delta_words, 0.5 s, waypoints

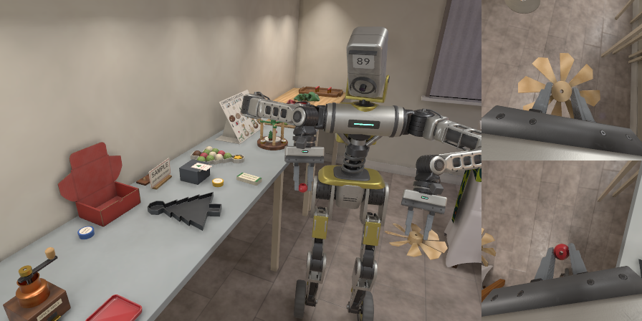R 185 473 861, -2 94 -34, -100 0 6, 27. L 514 591 785, -25 85 -47, -88 0 47, 37. Base. Camera 774, 0 41 91, 100 1 0

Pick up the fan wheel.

R right 1 up 1 away 1 tipaway 0 close 10 L right 1 up 1 away 2 cw 1 close 10 B386502478
